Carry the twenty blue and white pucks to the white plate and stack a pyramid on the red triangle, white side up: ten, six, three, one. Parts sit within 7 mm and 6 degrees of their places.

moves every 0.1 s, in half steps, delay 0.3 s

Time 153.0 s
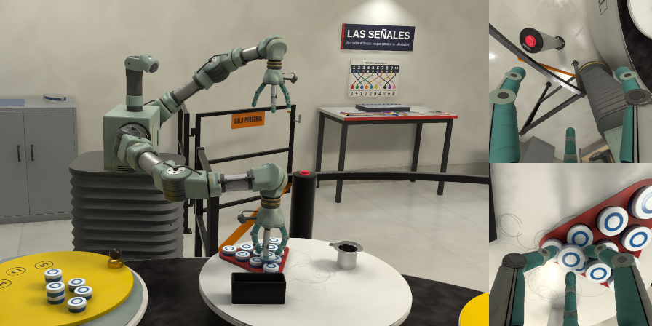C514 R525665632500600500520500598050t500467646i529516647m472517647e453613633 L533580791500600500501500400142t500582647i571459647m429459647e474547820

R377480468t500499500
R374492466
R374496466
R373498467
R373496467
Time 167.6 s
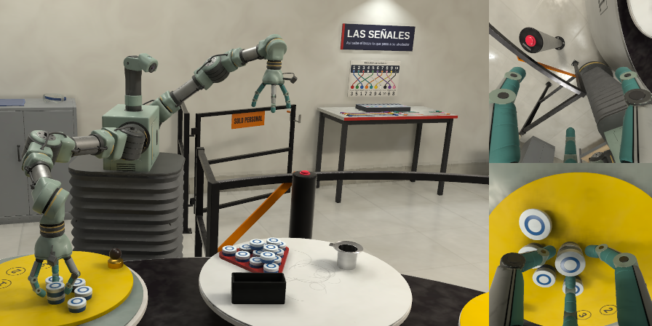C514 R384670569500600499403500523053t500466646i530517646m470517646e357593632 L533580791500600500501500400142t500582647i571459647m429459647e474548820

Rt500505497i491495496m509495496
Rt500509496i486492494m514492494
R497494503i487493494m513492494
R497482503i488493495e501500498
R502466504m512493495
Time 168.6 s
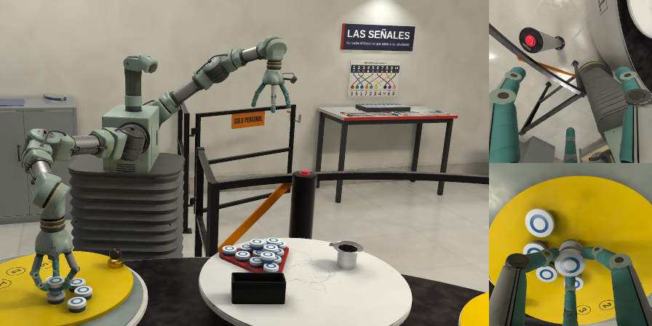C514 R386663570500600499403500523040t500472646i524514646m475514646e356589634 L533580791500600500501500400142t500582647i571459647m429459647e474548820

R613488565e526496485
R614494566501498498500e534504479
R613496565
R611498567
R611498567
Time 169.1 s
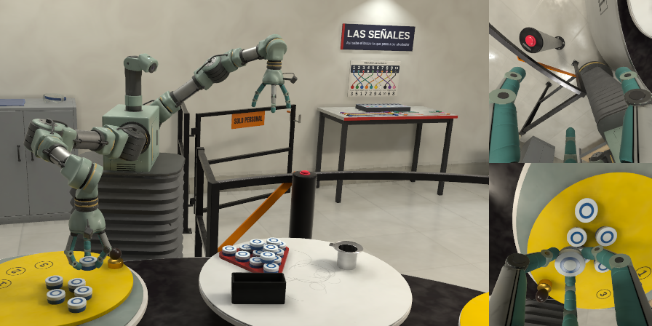C514 R408656583500600499402500522040t500472646i524514646m475514646e360584632 L533580791500600500501500400142t500582647i571459647m429459647e474548820

R613498568500498500500e564516468
R613496568e574522466
R613496568e578528467
R611498567501498498500
R613498565
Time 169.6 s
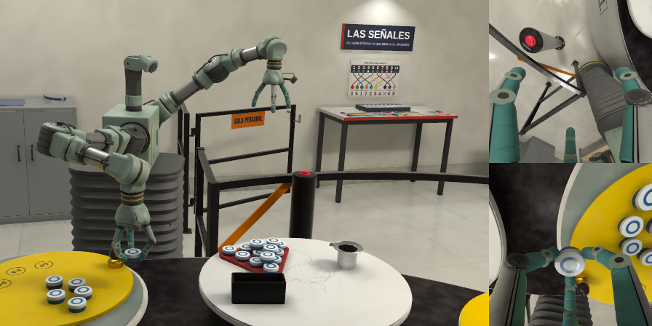C514 R435656598500600499402500520040t500472646i524514646m475514646e373587626 L533580791500600500501500400142t500582647i571459647m429459647e474548820

R613498565
R611498567
R611498567500498500500
R611500567
R613502565
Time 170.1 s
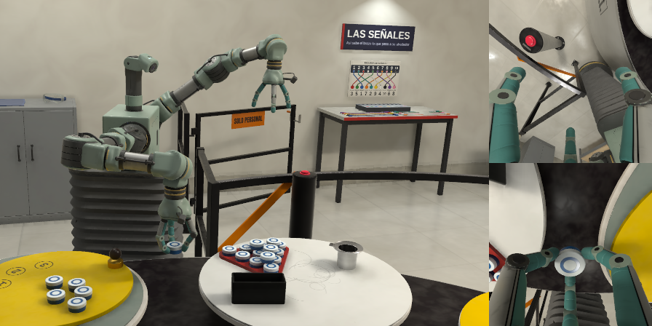C514 R462656613500600500402500519040t500472646i524514646m475514646e394594620 L533580791500600500501500400142t500582647i571459647m429459647e474548820

R611506567
R611510567500498497500e629562521
R611514567
R608516564
R595516558
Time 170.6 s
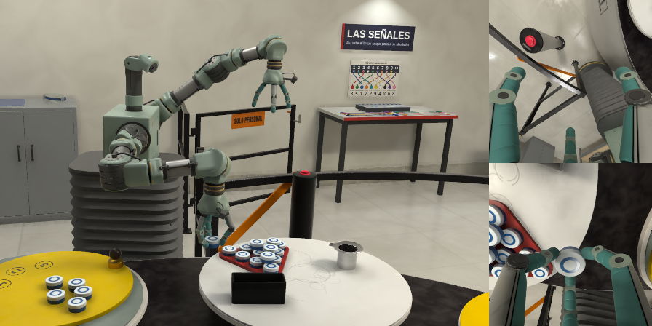C514 R488657627499600500402499519040t500472646i524514646m475514646e422610620 L533580791500600500501500400142t500582647i571459647m429459647e474547820

R579516549
R555512534
R534508521
R515500510t500509497m511492495
hold
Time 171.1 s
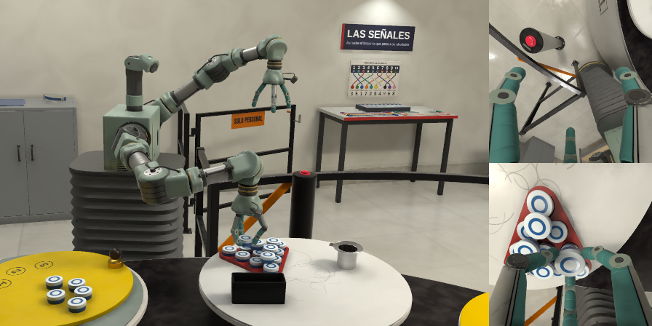C514 R511662641500600500402500518040t500472646i524514646m475514646e444616628 L533580791500600500501500400142t500582647i571459647m429459647e474547820

hold
hold
hold
R497514500
R497532500502500501500
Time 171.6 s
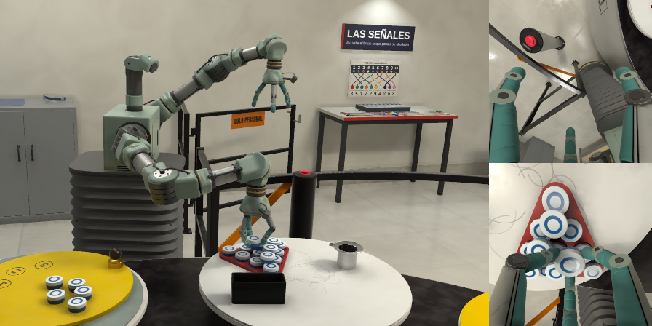C514 R515663642500600500402501518040t500472646i524514646m475513646e446617630 L533580791500600500501500400142t500582647i571459647m429459647e474547820

R497542500
R497536500
R497524500
R497512503t500507498i492495497m509495497
R497502503t500502499i497498499m503498499
Rt500499500i501500500m499500500
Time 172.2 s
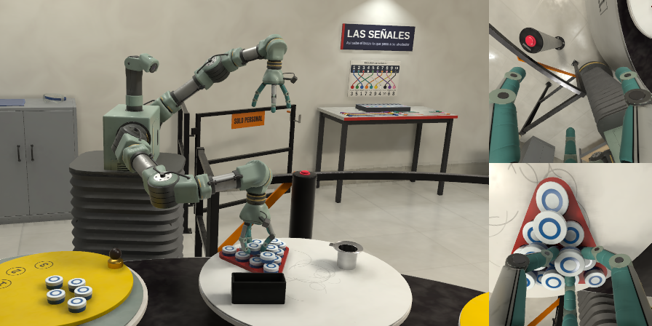C514 R515670642500600500402500518040t500472646i524514646m475513646e445620630 L533580791500600500501500400142t500582647i571459647m429459647e474547820

Rt500498500i502501500m498501500
Rt500498500m498501500
Ri501501500
R499496502
R499482502i501501500m499501500
R496466502t500499500i502501500
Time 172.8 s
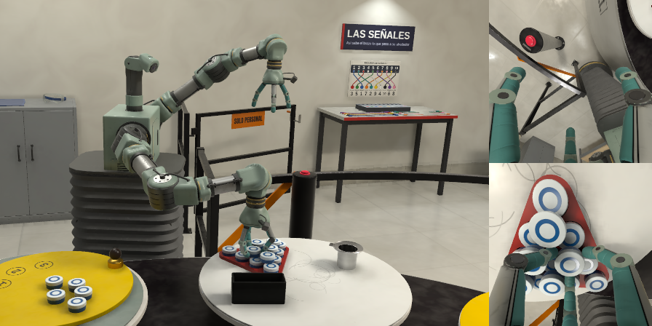C514 R515672642500600500402500518046t500469646i526515646m472514646e445621630 L533580791500600500501500400142t500582647i571459647m429459647e474547820

R490444497500502500500m499501500
R478430489500506500500m500501500
R452430470500510500500m500501500
R427444450500516500500t500498500i502501500m499502500
R406464435499520502500
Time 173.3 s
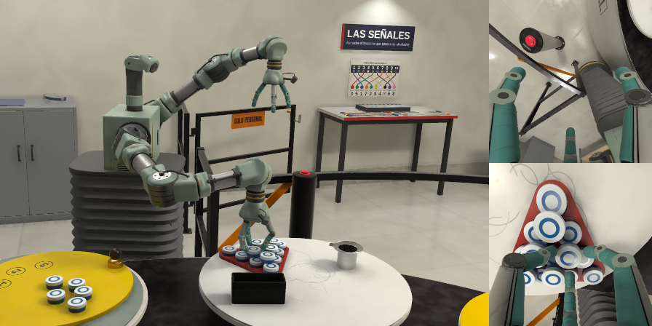C514 R513663641500600500402500519049t500468646i528516646m471516646e444617629 L533580791500600500501500400142t500582647i571459647m429459647e474547820

R397480430500522500500
R394490427500524500500
R394494427500526500500
R394496427499526502500
R394496427500528500500
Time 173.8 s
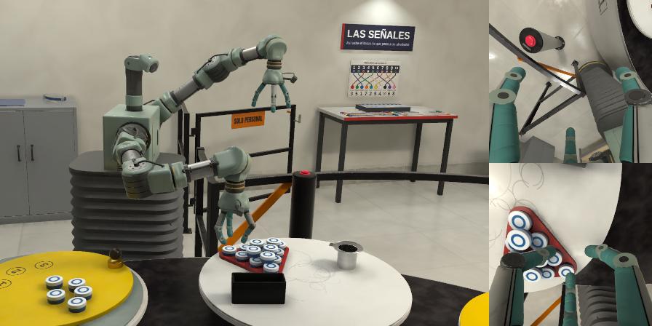C514 R493656626500600500406500534052t500466646i530517646m471517646e424609621 L533580791500600500501500400142t500582647i571459647m429459647e474547820

R394496427500530500500
R392496426500530500500
R392496426500530500500
R392496426500530500500
R394496427500530500500e430476514
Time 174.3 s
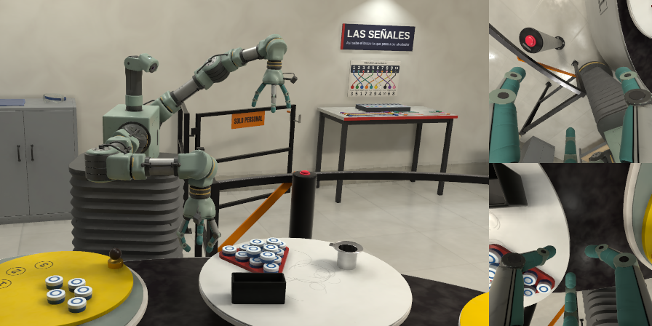C514 R469656609500600500416500554053t500466646i530517646m470517646e399596619 L533580791500600500501500400142t500582647i571459647m429459647e474547820

R394496427500530500500
R395496426500530500500
R392496426499530502500
R394498427499530502500
R394500427499528502500
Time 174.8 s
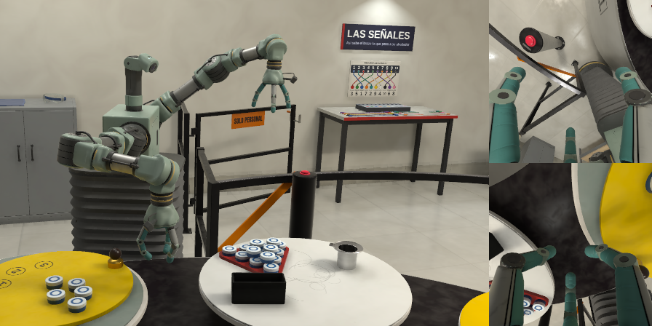C514 R444655591500600501432500573053t500466646i530517646m470517646e381589623 L533580791500600500501500400142t500582647i571459647m429459647e474548820

R395504426500526500500e475506508
R395508426498526499500e480512504
R398518428498524499500e489520501
R400526432499522502500e501524496
R415534443499518502500
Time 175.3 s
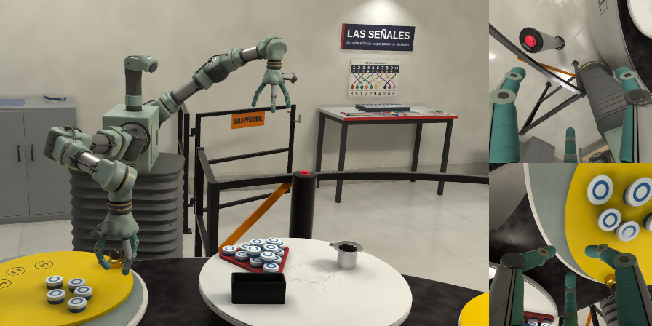C514 R420657573500600501450499587053t500466646i530517646m470517646e373588625 L533580791500600500501500400142t500582647i571459647m429459647e474548820

R433538456499514502500
R455532469
R470522482499504502500
R485510493
hold
